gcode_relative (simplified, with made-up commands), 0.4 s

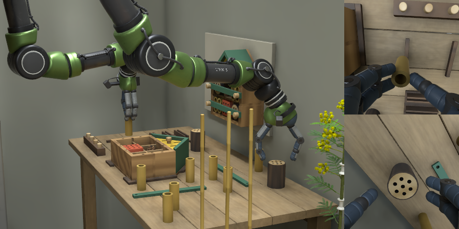R 662 -283 93, -2 1 -100, -76 65 2, 67, tips 0 -43 145, 12 42 147, -12 42 146. L 490 272 127, 0 -2 -100, 22 98 -2, 17, tips 0 18 145, 12 -17 146, -12 -15 146. Base. Camera -424 -1413 555, 53 82 -22, 84 -55 -1

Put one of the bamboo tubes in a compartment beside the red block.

T1 G91 G1 X-0.4 Y0.6 Z0.2 A0.0 B0.0 C0.0 S67.7
T2 G91 G1 X-53.4 Y-68.4 Z25.7 A-0.3 B0.4 C-2.5 S1.8
T2 M100 (thumb) 0.0 -1.0 0.1
T2 M100 (middle) 0.0 1.1 -0.7
